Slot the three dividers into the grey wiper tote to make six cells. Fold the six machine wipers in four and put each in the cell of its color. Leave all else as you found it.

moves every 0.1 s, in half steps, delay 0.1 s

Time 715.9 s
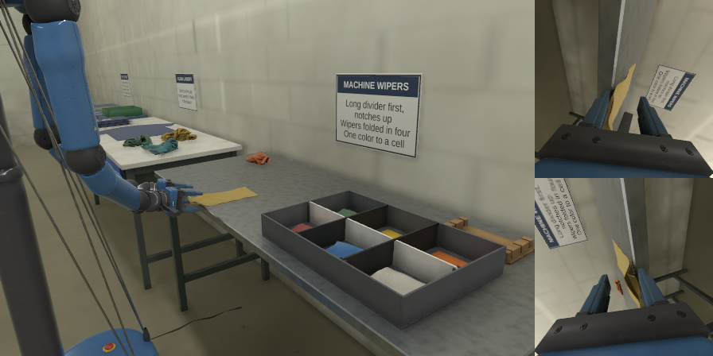C516 R430618591577524559479597488050e377551497 L419618613591524533521403512050e308550584

R495496497
L500498500
hold
hold
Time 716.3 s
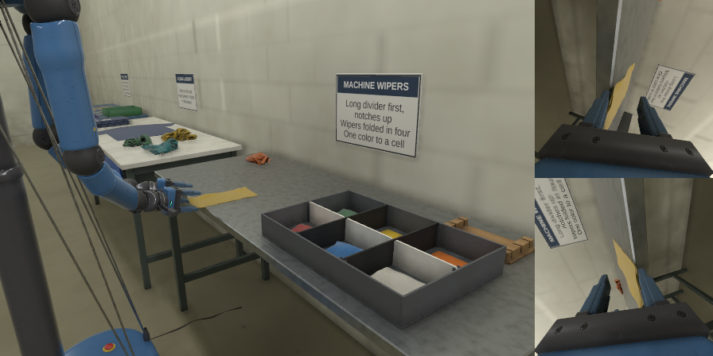C516 R429618590577524559480597487050e377551496 L419618613591524533521403512050e307550583

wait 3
L497500500
hold
L498500501
hold
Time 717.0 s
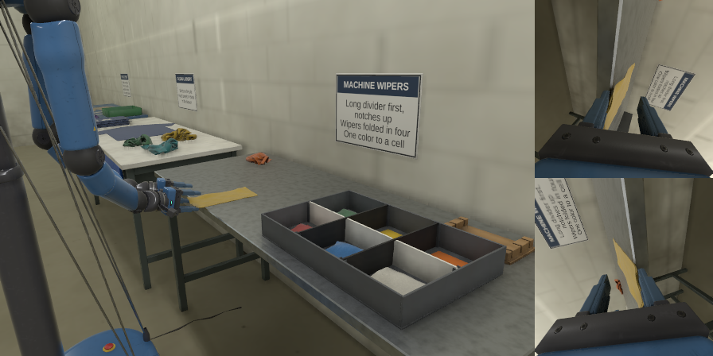C516 R429618590577524559480597488050e377551497 L419618613591524533521403512050e307550583

hold
R505498503502500499500 L503496500499500498500
R511496507503498497500 L504494502500500497500
R513496510 L505492503502500496500
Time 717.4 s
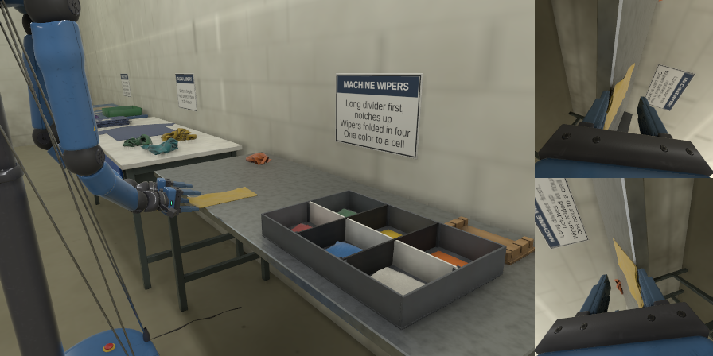C516 R430618591577523559480597488050e377551498 L419617613591523533520403513050e307550583

R512496508500500497500 L506494501502500496500
R507496505 L503496500
R501498502502500499500
hold
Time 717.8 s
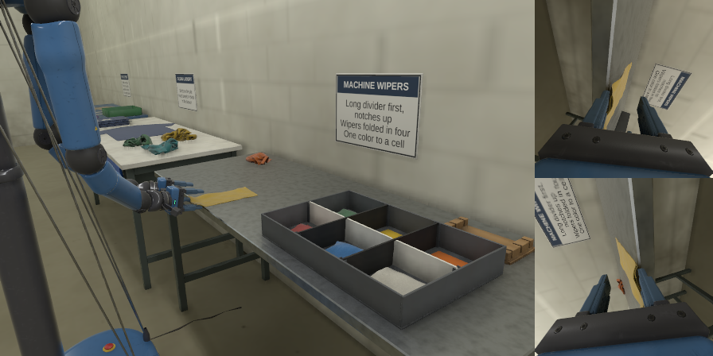C516 R432617592577521560482598489050e377551499 L420616613592521534518402511050e308550583

hold
R500500500500500500460 L500500500500500500460
R500500500500500500460 L500500500500500500460
R500500500500500500460 L500500500500500500460
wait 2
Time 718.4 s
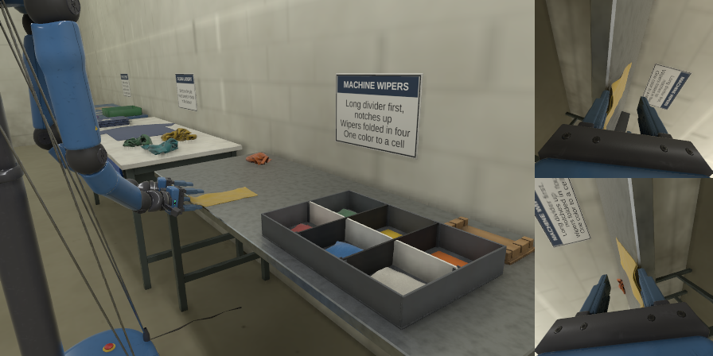C516 R432617592577521560482598489050e377551499 L420616613592521534518402512046e308550583

R500498500 L500500500500500500461
hold
R500500500500500500461
hold
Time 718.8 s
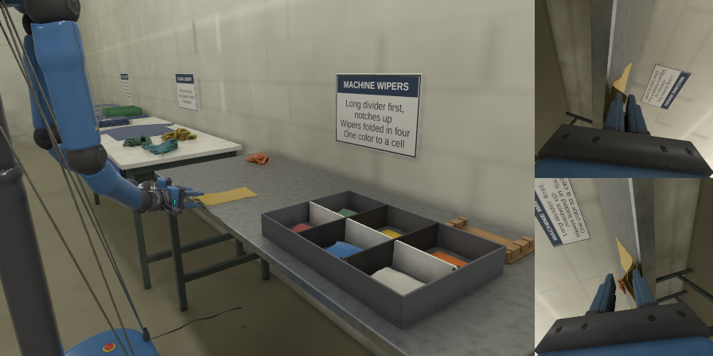C516 R432617592577521560482598489017e377551499 L420616613592521534518402512010e308550583

hold
hold
hold
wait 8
R503492500498500501500 L503492500
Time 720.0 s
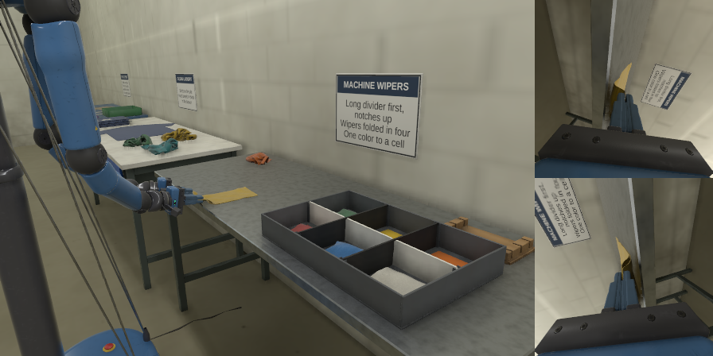C516 R432617592577521560482598489003e377551499 L420616613592521534518402512002e308550583

R504484502498500504500 L504484502498500504500
R507474502495500507500 L505476503495500507500
R508468504495500507500 L505470503495500507500
R508468504496500508500 L507468505496500508500
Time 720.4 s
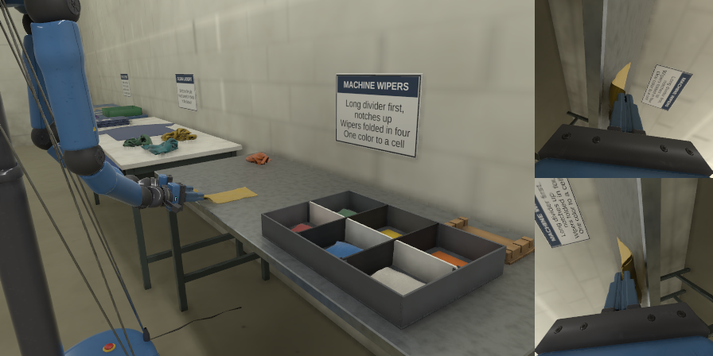C516 R433613593576525559479597487003e377551494 L421612614591525533521403514002e304549583

R507470502495502507500 L507472505496498508500
R505470503495502507500 L507472502496498508500
R505472503495500507500 L507474502497500505500
R505478503497500505500 L506478501498502504500
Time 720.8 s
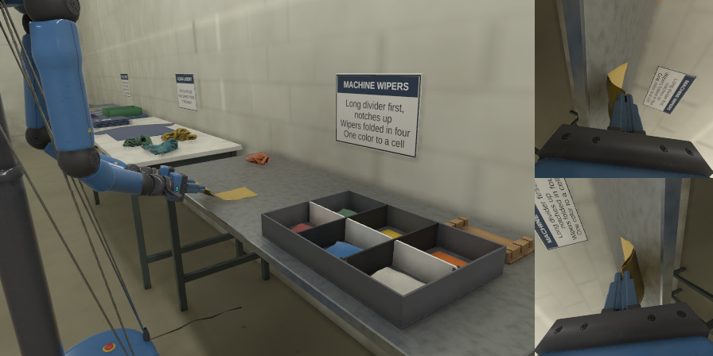C516 R435606594575531558473595484003e376551490 L422606615589531533527405517002e301549582

R504482502498500504500 L504482502498500504500
R504482502498500504500 L504482502498500504500
R504482502498500504500 L504482502498500504500
R504482502498500504500 L504484502498500504500
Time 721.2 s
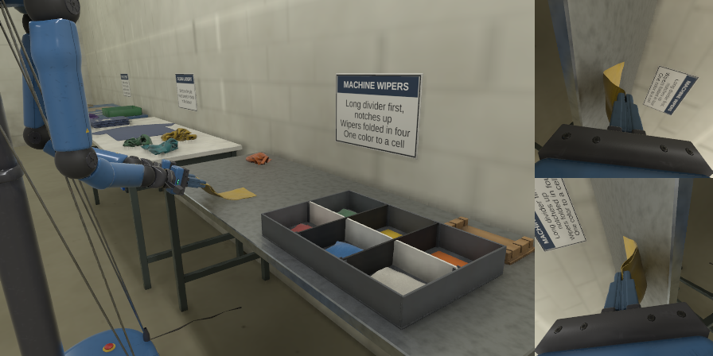C516 R436602594574535557470594482003e375551489 L423602615589534532529406518002e300548581

R503482500498500504500 L504482502497500505500
R504476502497500505500 L504476502495500507500
R506472501495500507500 L504472499495500507500
R506470501495500507500 L504470499495502507500
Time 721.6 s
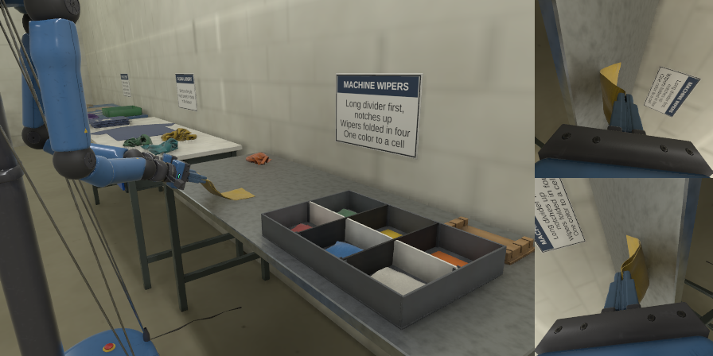C516 R437597595573539557466592480003e375550487 L424597616587538531533408521002e299548581

R507462502496500508500 L506464501496502508500
R507452502493500511500 L507454499493500511500
R508446501492500512500 L507448499492500512500
R508444501493500511500 L508446501492502512500
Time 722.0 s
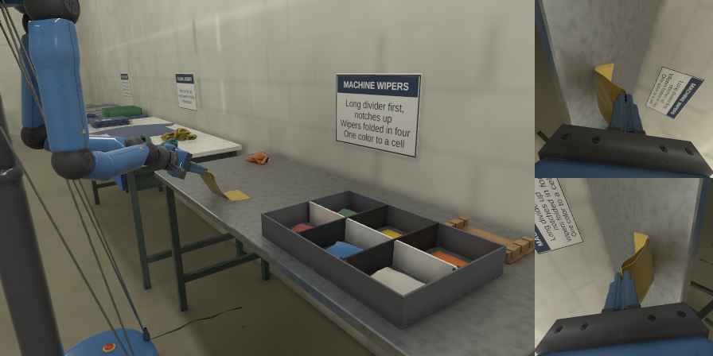C516 R438588595569547555460588475003e374550487 L426588615584545529539411525002e299548581

R508446501493500511500 L508446501493502511500
R507446499493500511500 L507446499493500511500
R504446499493500511500 L504446499493500511500
R502448496493502511500 L501446494493502511500
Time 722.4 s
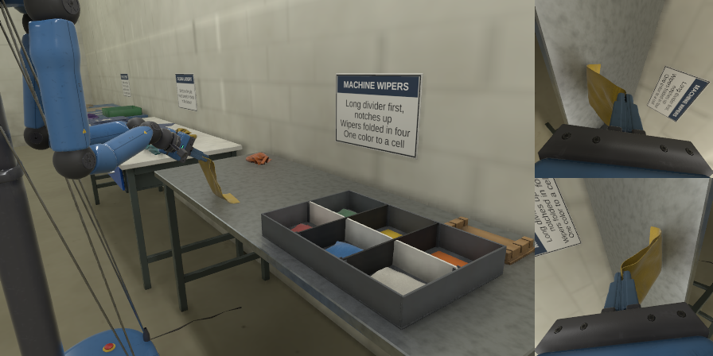C516 R440576595565555552453583471003e375551490 L427576615580554525547417529002e303549581

R498448491493502511500 L495446491493500511500
R493446488493500508500 L491448489495500509500
R489446486493500508500 L489448486493500508500
R487448484493502508500 L487448484493500508500
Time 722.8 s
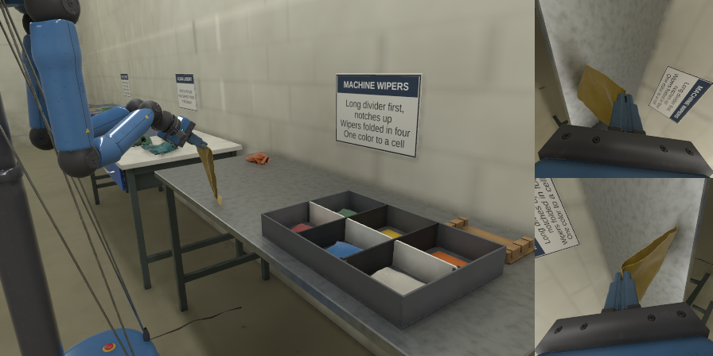C516 R439566593561561549447579468003e376551492 L426566614577560523552421532002e306549582

R486448483495502507500 L487448484496500508500
R487448484496500508500 L487448484496500508500
R486448486495500509500 L487448484495500509500
R487448484493502508500 L487448484493500508500
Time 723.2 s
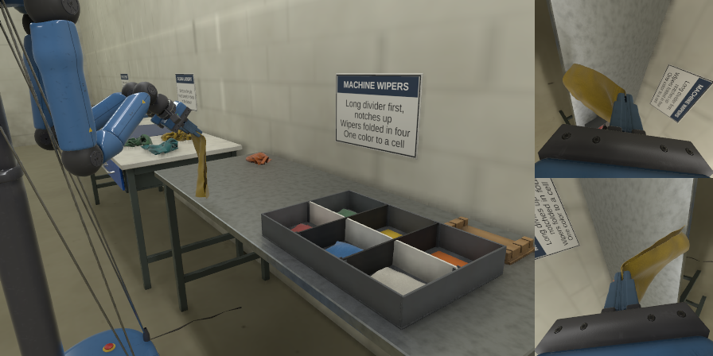C516 R436554590558567547443574465003e377551495 L423554610573565520557425535002e310550583

R489454486495502507500 L489454486495500507500
R490460488497500505500 L490460488497500505500
R492470491497500505500 L492470491497500505500
R495478494 L495478494498500504500
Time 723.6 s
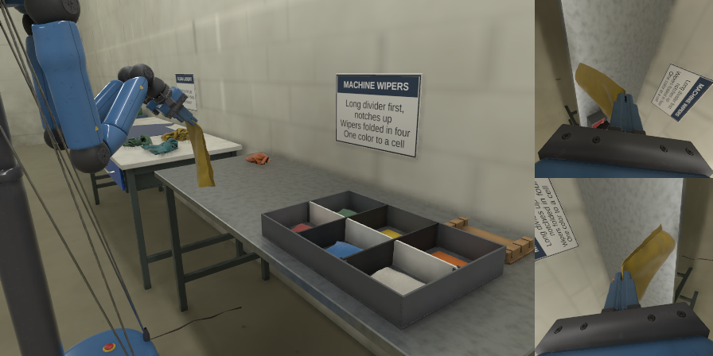C516 R433544587555571544439570463003e379550501 L420544607570570518561430537002e317551585

R497486497498500501500 L499488496
L499494498
L500498500
L500500500
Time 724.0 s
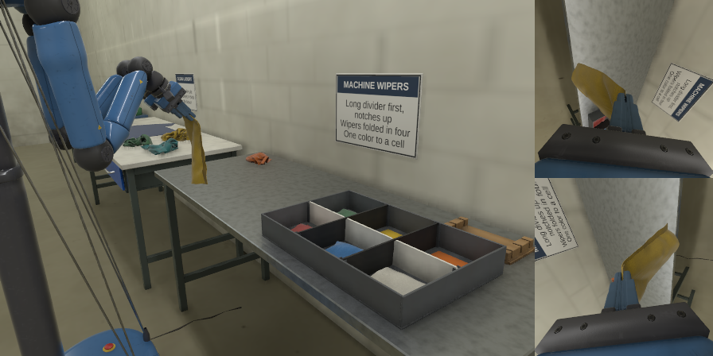C516 R433541586553573543438568462003e380550504 L420540606568571517562431538002e320551586

hold
R499500498
hold
hold
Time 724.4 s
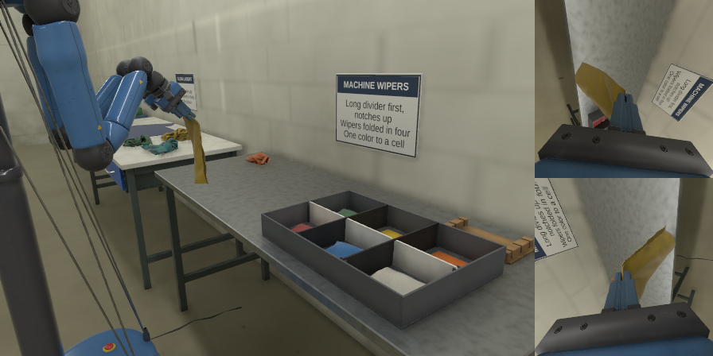C516 R433541586553573543438568462003e380550504 L420541606568571517562431538002e320551586

hold
hold
hold
hold
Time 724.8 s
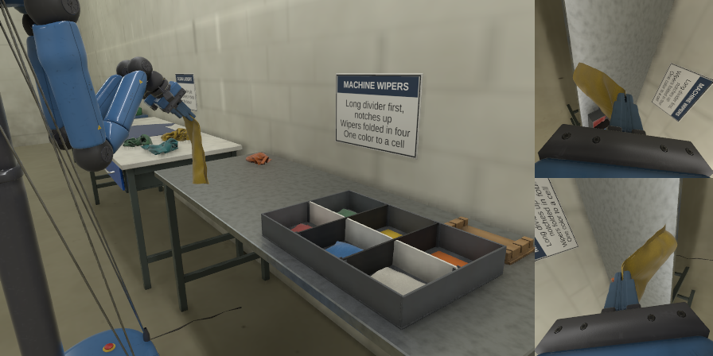C516 R433541586553573543438568462003e380550504 L420541606568571517562431538002e320551585

hold
hold
hold
hold
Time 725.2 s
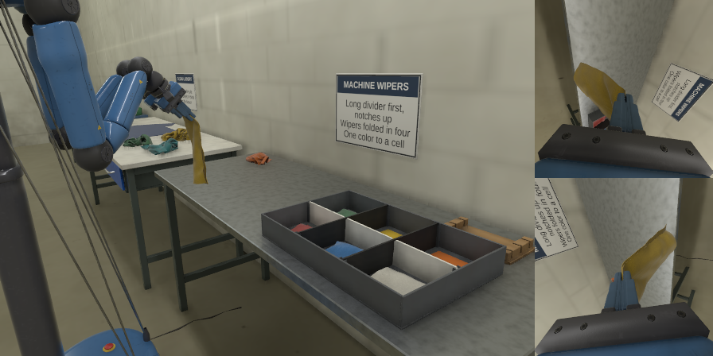C516 R433541586553573543438568462003e380550504 L420541606568571517562431538002e320551586

hold
hold
hold
hold
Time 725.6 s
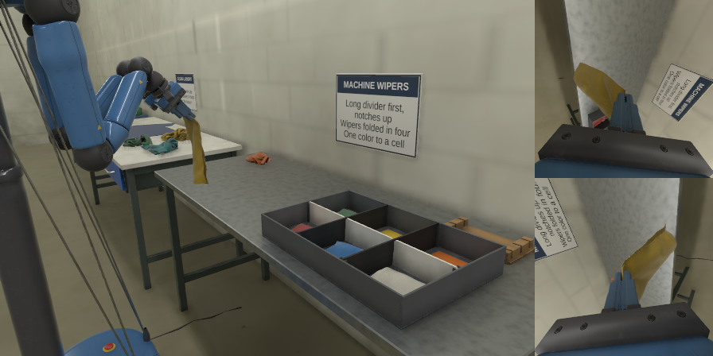C516 R433541586553573543438568462003e380550504 L420541606568571517562431538002e320551586

hold
B501498500
B502494500
B504487500
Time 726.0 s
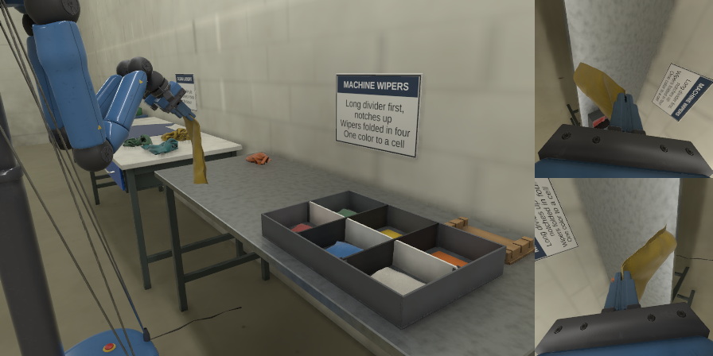C516 R433541585554573543438568462003e381550503 L420541606568571517562431538002e320551585

B506480500
B508473500
L505500493500500503500 B510468499
B512462499
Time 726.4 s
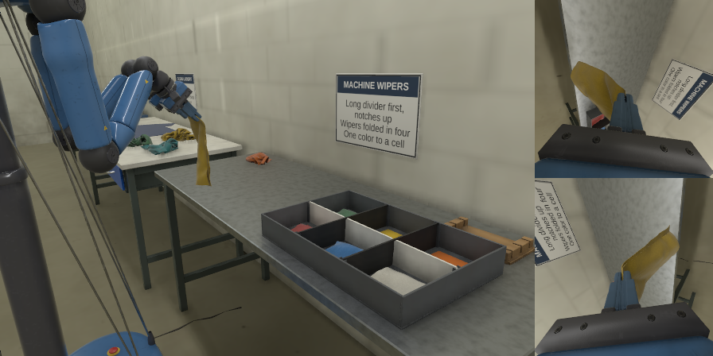C516 R442541577554573543438568462003e390550495 L429541598568571517562431538002e329551577

L503500497 B513457500
B514453500
B516449500
B518444499
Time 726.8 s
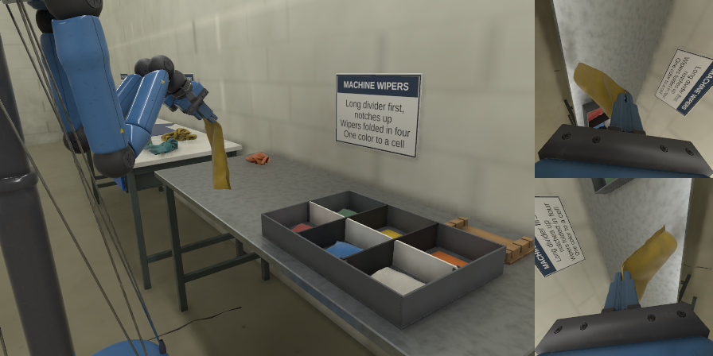C516 R458541563554573543438568462003e406550481 L445541584568571517562432538002e346551563

B519440499
B519437499
B520435500
B520434500
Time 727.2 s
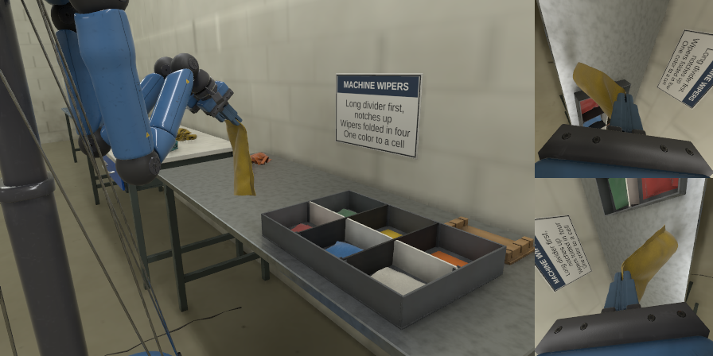C516 R481541543554573543437568462003e428550461 L468541564568572517562432538002e368551544

B521433499
B521432499
B521432499
B520433499
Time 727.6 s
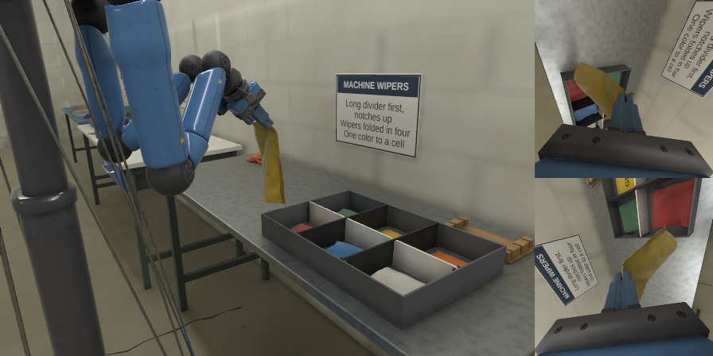C516 R504541522554573543437568462003e451550440 L491541543568571517562432538002e392551523

B520435499
B520437500
B519439500
B518443499
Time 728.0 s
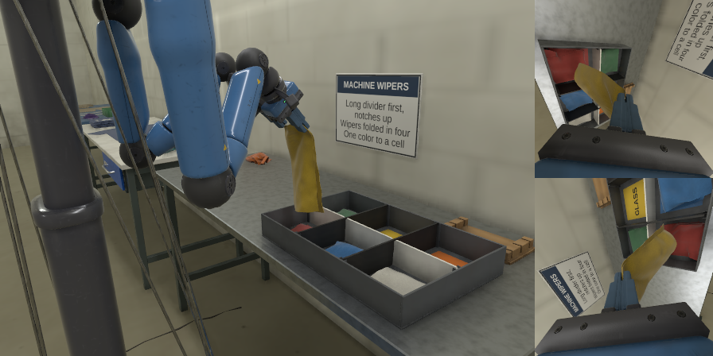C516 R524541504554573543437568463003e468550425 L511541525568572517563432538002e409551508

B517446499
B515451500
B513455500
B512460499
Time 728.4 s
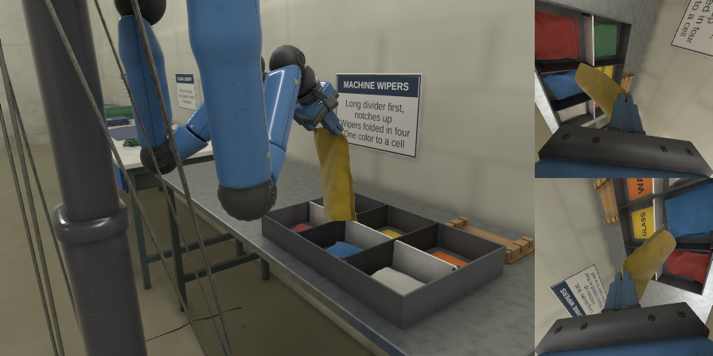C516 R545541486554573543437568463003e491550405 L532541507568572517563432538002e432551488

B511466499
B509472500
B507478500
B505484500
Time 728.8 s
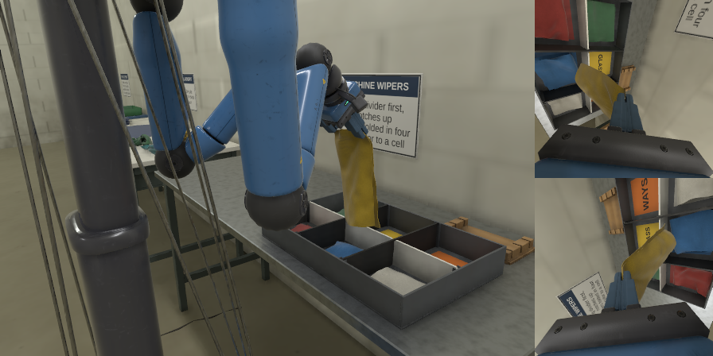C516 R555541477554573543437568463003e501550396 L542541497568572517563432537002e442551478

B503491500
hold
hold
hold
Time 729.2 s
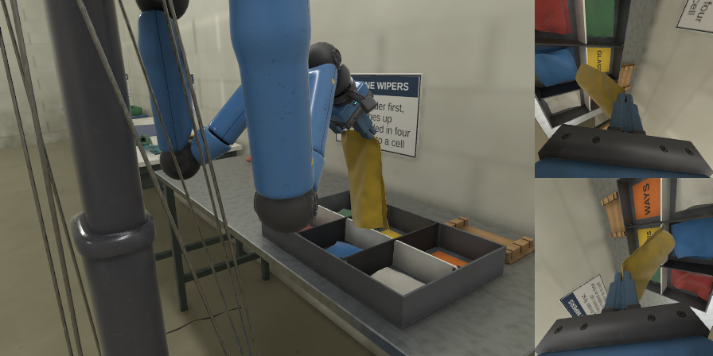C516 R557541475554573542437568463003e503550394 L544541496568572517563432538002e444551477

hold
hold
hold
hold
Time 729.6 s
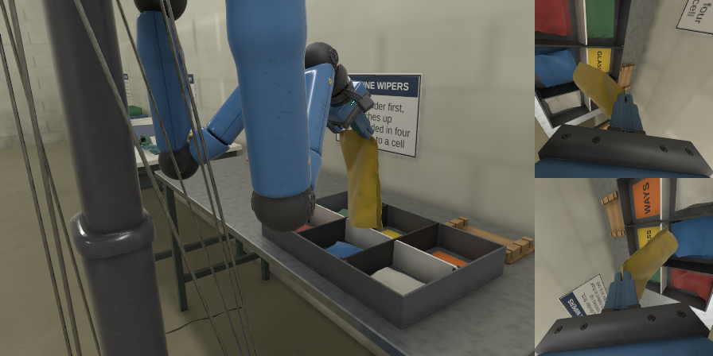C516 R556541476554573542437568463003e503550394 L543541496568571516563432538002e444551477

hold
hold
hold
hold
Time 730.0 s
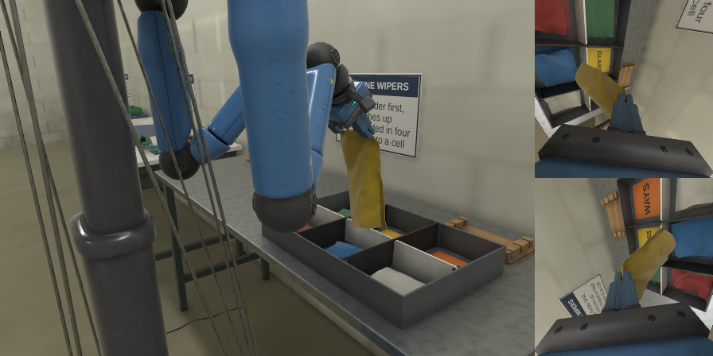C516 R556541476554573542437568463003e503550394 L544541496568571516563432538002e444551477

hold
hold
hold
hold
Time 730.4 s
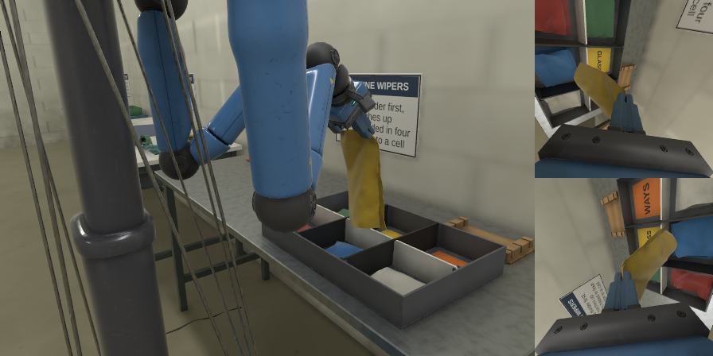C516 R556541476554573542437568463003e503550394 L544541496568571516563432538002e444551477

hold
hold
hold
hold
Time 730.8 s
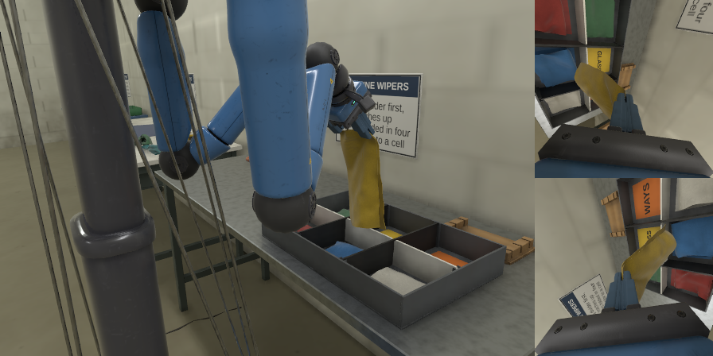C516 R556541476554573542437568463003e503550394 L544541496568571516563432538002e444551477

hold
R500502497 L500500497
R501506494 L501502494
R501510489498500501500 L501504492498500501500
R501514486 L503504487
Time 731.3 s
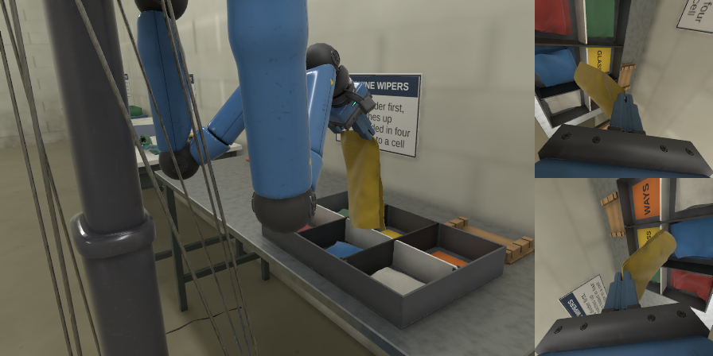C516 R557542475554573542437568463003e502550393 L544541496568572516563432538002e444551477

R501516486498502501500 L501502486498502501500
R501516486 L503502487
R503512487497500500500 L502502490
R501508492 L502502493498500501500
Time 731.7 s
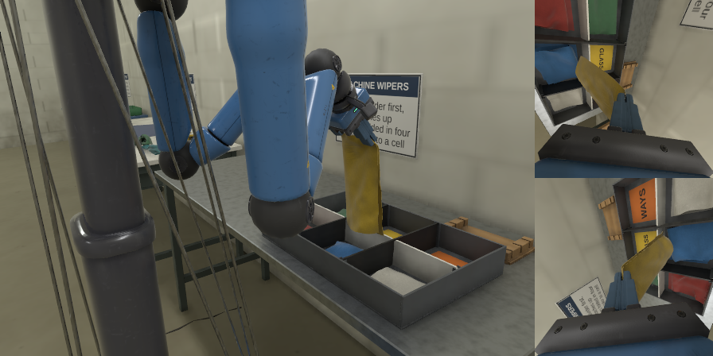C516 R557545472554574541436567462003e501551389 L544542493567572515564433538002e444551477

hold
L499500498
R500500500
hold
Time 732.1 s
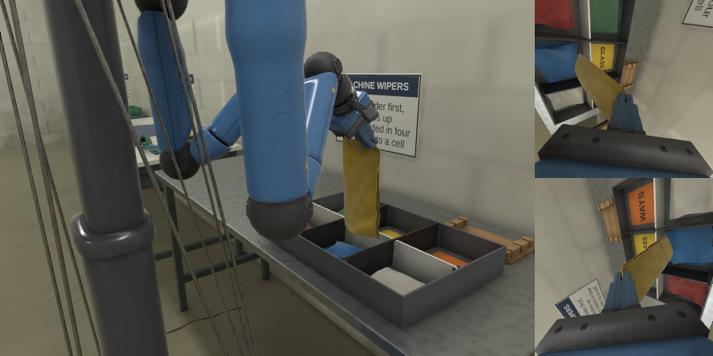C516 R557546471554574541437567462003e501551388 L544542492567573515564433538002e444551477

hold
hold
hold
hold
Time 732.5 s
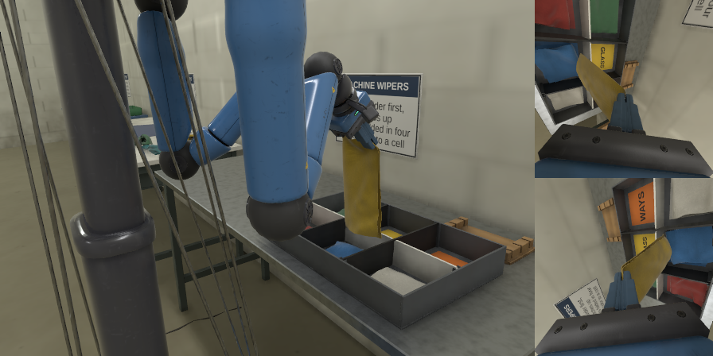C516 R557546471554574541437567462003e501551388 L544542492567573515564433538002e444551477

hold
hold
R498500501
hold
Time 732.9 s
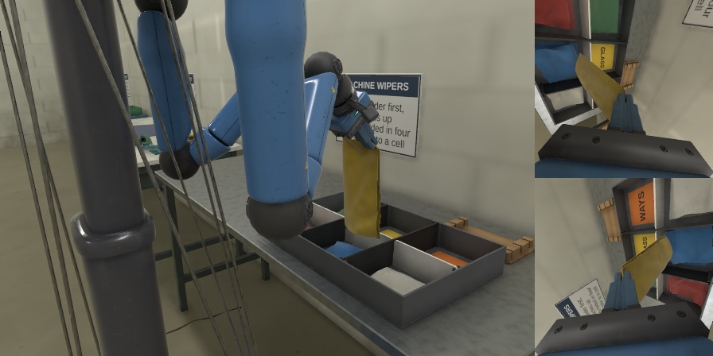C516 R557546471554574541437567462003e501551388 L544542492567573515564433538002e444551477

hold
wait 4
R500504500 L498506501
R497510500500500503500 L497512503
R496518501 L496518501
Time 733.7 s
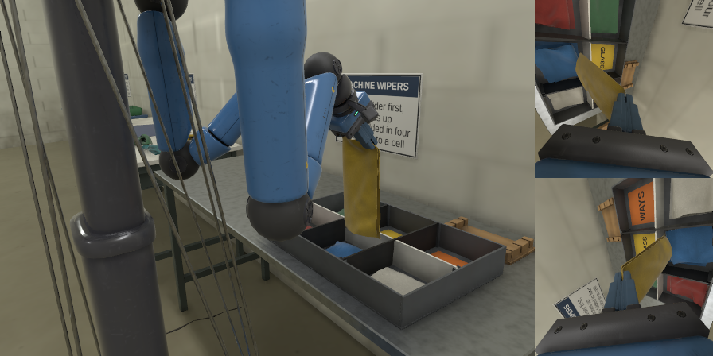C516 R557547471554574541436567462003e501551388 L544543492567573515564433538002e443551477

R494522502 L497522503498500501500
R498526504498500501500 L497526505
R503528507497500503500 L502528509498502501500
R512526511497500505500 L510526512497500503500
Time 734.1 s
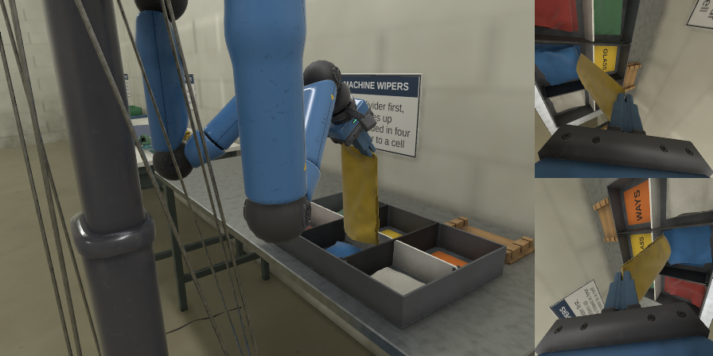C516 R556552472553575540435566461003e500551386 L544548493567573514564434539002e439551476

R519522513497500505500 L517522515497500505500
R524518517497500505500 L525518515495500507500
R527516517497500505500 L529516517497500505500
R529514517497500505500 L531514519498500507500
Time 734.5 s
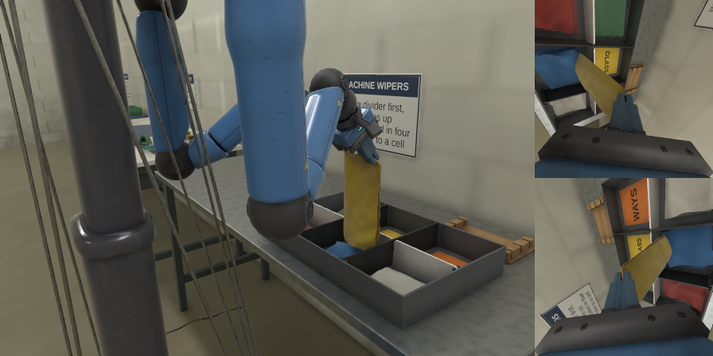C516 R561557475550578538433562460003e502550391 L548553496564576512567437540002e445551477

R529514517498500507500 L531512519498500507500
R531512519498500507500 L531512519497500505500
R531512519497500505500 L528514519497500505500
R528514519497500505500 L528514519497500505500
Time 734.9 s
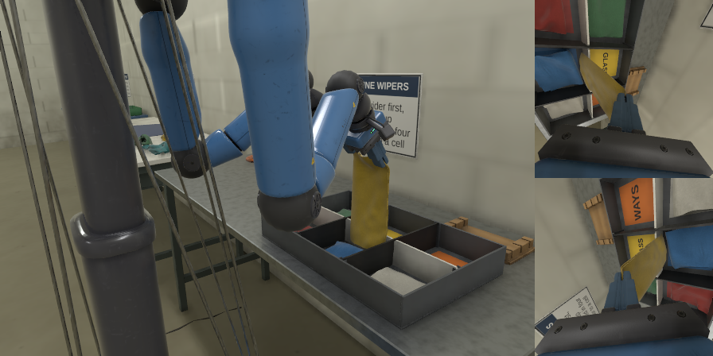C516 R567560479546581536430558458003e506550396 L554556500561579510569441541002e451550479

R527516517497500505500 L529516517497500505500
R528516516497500505500 L529516517497500505500
R527518514497500505500 L529518517497500505500
R525518515497500505500 L529518517497500505500
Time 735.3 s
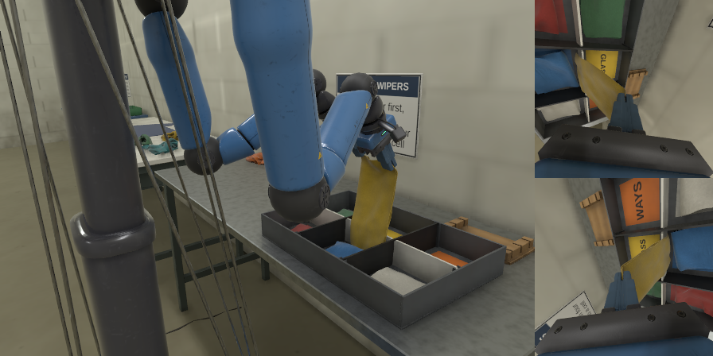C516 R574564483542584534428554457003e511548403 L562560505557582508572446543002e461549482

R525518515497500505500 L528518519497500505500
R525518515497500505500 L527520517497500505500
R524518517497500505500 L527520517497500505500
R523520515497500505500 L527520517497500505500
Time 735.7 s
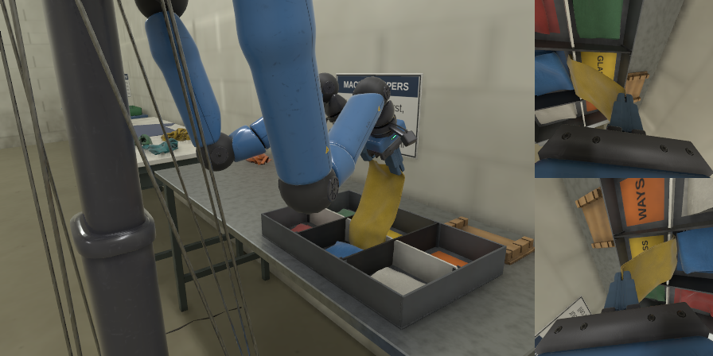C516 R580568487539587532425549455003e515546407 L568565509554584505574450544002e468547484

R524520514497500505500 L527522517497500505500
R524522514497500505500 L525524515497500505500
R521524514497500505500 L524524514498500507500
R520524512497500505500 L523526512498500507500
